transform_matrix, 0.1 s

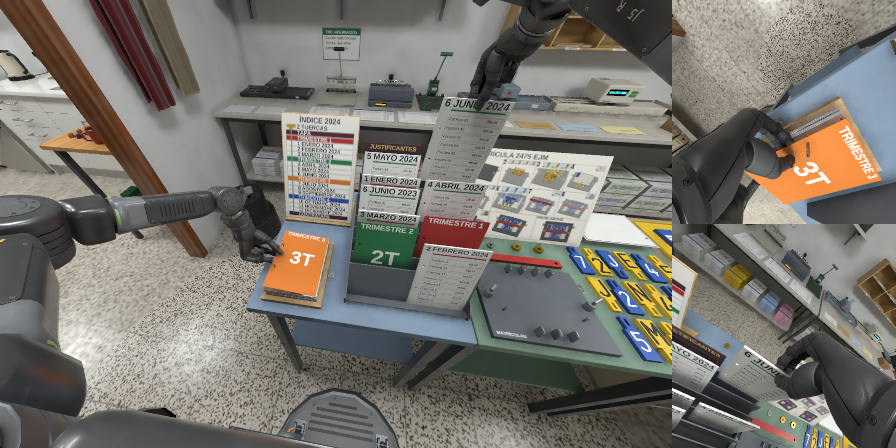R 652 -223 438, -3 0 -100, 100 -1 -3, 0, tips 15 39 124, 24 53 125, 6 53 125, -10 43 56, -22 42 51. L 460 249 50, -3 -82 -57, 12 -57 81, 8, tips 15 -32 125, 25 -53 126, 5 -57 125, -10 -43 57, -22 -42 51. Base. Head 8 45. Camera 75 13 601, 70 10 -71, 14 -99 0
right matrix: 0.015 0.999 -0.031 0.652 1.000 -0.015 -0.001 -0.223 -0.002 -0.031 -1.000 0.438; gripper: 0.000; thumb: 0.015 0.039 0.124; index: 0.024 0.053 0.125; middle: 0.006 0.053 0.125; ring: -0.010 0.043 0.056; little: -0.022 0.042 0.051
left matrix: 0.992 0.124 -0.027 0.460 0.049 -0.572 -0.818 0.249 -0.117 0.810 -0.574 0.050; gripper: 0.008; thumb: 0.015 -0.032 0.125; index: 0.025 -0.053 0.126; middle: 0.005 -0.057 0.125; ring: -0.010 -0.043 0.057; little: -0.022 -0.042 0.051
base: 0.000 0.000 0.000
head: 0.141 0.786

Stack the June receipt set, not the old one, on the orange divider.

right matrix: 0.015 0.999 0.038 0.645 1.000 -0.015 -0.001 -0.224 0.000 0.038 -0.999 0.488; thumb: 0.017 0.059 0.116; index: 0.021 0.045 0.121; middle: 0.006 0.043 0.120; ring: -0.011 0.043 0.056; little: -0.021 0.041 0.052
left matrix: 0.992 0.124 -0.027 0.460 0.049 -0.572 -0.819 0.257 -0.117 0.811 -0.574 0.053; gripper: 0.035; thumb: 0.015 -0.020 0.125; index: 0.024 -0.068 0.126; middle: 0.006 -0.076 0.125; ring: -0.010 -0.041 0.064; little: -0.021 -0.040 0.056
